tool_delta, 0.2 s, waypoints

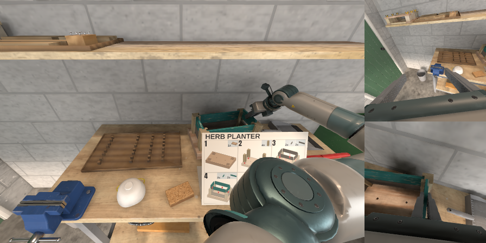R 391 439 679, -12 79 61, 98 0 19, 11. L -427 92 -149, -35 55 76, 92 2 40, 128. Base. Head -49 35. Camera 1490, 0 57 82, 100 0 0

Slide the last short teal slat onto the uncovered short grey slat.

R489501513500500500489 L500500500500500500500 B500500500 E501500
